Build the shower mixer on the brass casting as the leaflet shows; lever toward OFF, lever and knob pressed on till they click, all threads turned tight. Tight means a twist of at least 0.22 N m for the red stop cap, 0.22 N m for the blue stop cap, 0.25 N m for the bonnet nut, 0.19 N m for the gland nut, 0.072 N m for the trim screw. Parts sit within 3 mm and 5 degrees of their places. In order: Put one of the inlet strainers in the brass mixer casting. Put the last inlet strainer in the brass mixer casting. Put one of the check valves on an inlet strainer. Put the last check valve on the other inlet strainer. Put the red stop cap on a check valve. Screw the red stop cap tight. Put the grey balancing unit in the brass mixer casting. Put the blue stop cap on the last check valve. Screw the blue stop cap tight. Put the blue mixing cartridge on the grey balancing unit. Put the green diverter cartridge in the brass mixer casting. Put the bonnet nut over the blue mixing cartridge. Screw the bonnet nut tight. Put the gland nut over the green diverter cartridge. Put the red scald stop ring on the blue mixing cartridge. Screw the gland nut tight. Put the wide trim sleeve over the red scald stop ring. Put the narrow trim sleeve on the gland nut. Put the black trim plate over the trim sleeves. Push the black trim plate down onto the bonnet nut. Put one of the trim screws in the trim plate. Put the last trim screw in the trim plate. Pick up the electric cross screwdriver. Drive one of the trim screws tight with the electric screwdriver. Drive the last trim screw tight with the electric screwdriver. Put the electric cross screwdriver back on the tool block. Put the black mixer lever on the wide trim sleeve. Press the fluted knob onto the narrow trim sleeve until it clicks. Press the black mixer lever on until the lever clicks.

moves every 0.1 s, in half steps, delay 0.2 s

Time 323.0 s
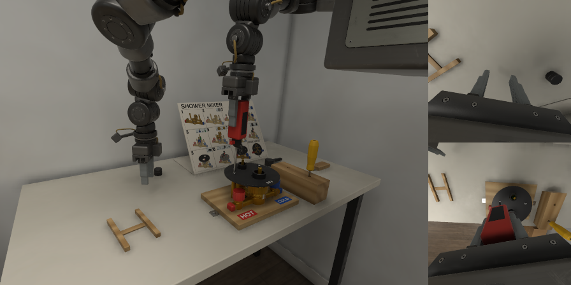C517 R519538410499600502564499577042e564444443 L451588419500600500505500600044e459478372

hold
hold
hold
hold
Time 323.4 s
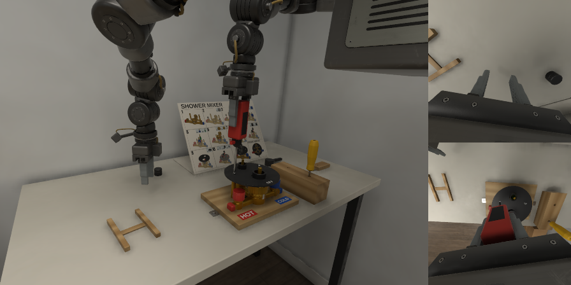C517 R519538410498600502564500577042e564444443 L451588419500600500505500600044e459478372

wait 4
R501494498
R501492498500500500500
R501490498500498500500
R503488499
R501488498500498500500
hold
R500498500
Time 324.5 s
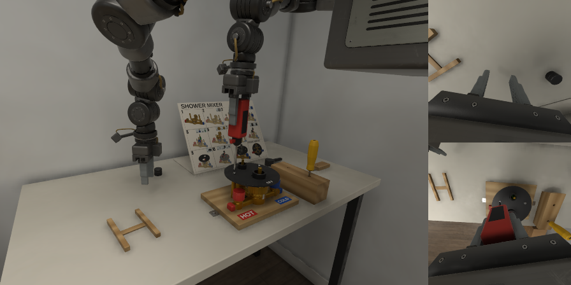C517 R519536410499600502563499578042e564443443 L451588419500600500505499600044e459478372

hold
hold
hold
R504482500498500499500
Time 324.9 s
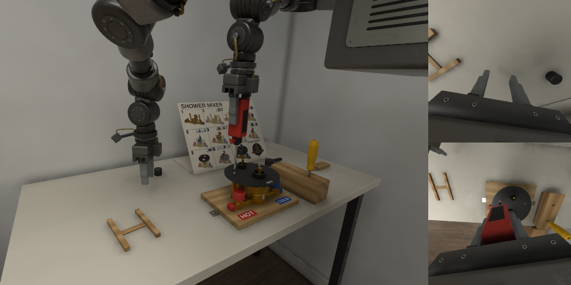C517 R519536410499600502563499578042e564443443 L451588419500600500505500600044e459478372

R507468503497500497500
R530462521497500497500
R557468541e550452547
R576476558e564456559
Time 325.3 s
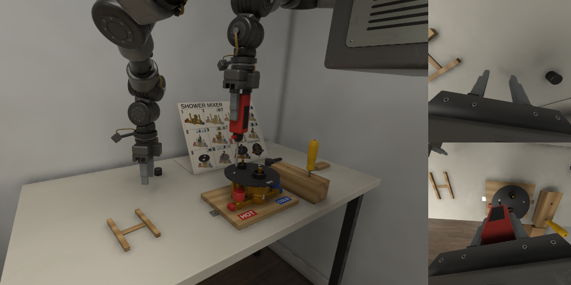C517 R519533410499600501563500578042e565441444 L451588419500600500505499600044e459478372

R583486561e570468562
R572502552e561492556
R555512540e546504541
R531518524e525510523
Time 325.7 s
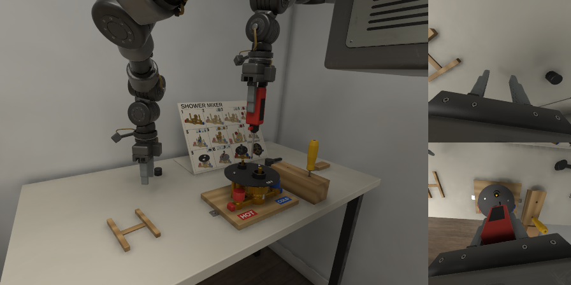C517 R534529421500600500563500578042e576434454 L451588419500600500505500600044e459478372

R512518507e509512510
R501512498e499508502
Re498502499
R500498500
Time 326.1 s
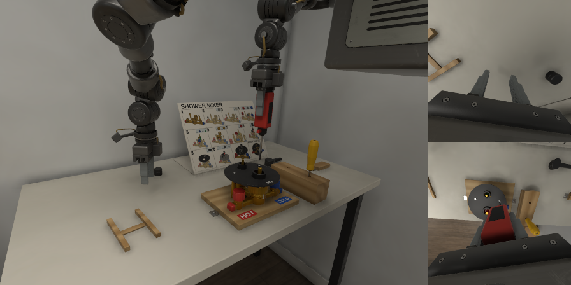C517 R540533426500600500563500578042e582436460 L451588419500600500505500600044e459478372

hold
hold
R501502498
R501506498
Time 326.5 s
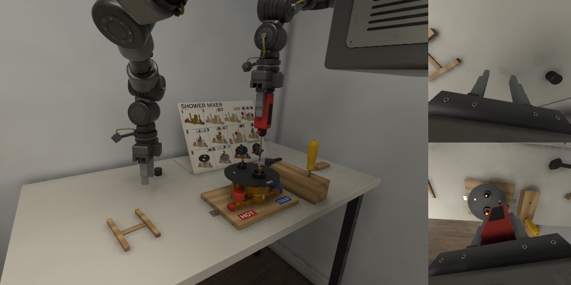C517 R540533426500600500563500578042e582436460 L451588419500600500505500600044e459478372

R501510498
R501510498
R501510498
R500508500
